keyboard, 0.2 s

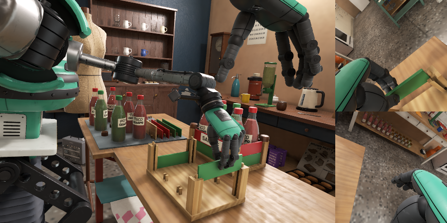R 141 9 338, -1 100 1, 99 1 10, 96, tips 15 -12 123, 21 106 124, 4 106 125, -13 107 122, -28 104 102. L 150 233 512, 9 100 1, -45 3 89, 1, tips 15 -38 125, 23 -54 125, 6 -54 126, -10 -43 56, -22 -42 51. Base. Camera 368, 1 21 98, 100 -6 0

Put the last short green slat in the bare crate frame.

L> d1 f5 w1 k1 j1 x1
